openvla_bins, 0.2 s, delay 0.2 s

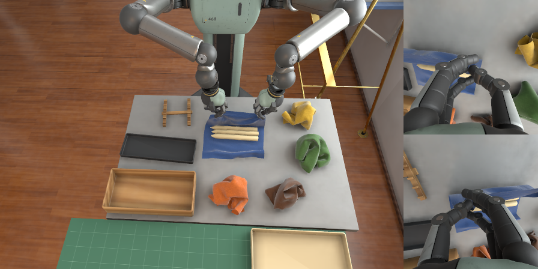R 65 -99 1228, 21 43 88, 98 -4 -21, 0, tips 0 -5 144, 23 -6 143, 0 11 148, -23 -6 143. L 248 -91 1219, -13 43 89, 99 11 9, 0, tips 0 5 144, 23 4 143, 0 -12 148, -23 3 143. Base. Camera 1870, -4 -54 -84

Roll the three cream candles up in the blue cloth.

127 141 125 132 128 128 1 128 128 128 128 128 128 128 128 128 128 128 128 128 140 125 131 129 127 1 128 128 128 128 128 128 128 128 128 128 128 128 128 128 128
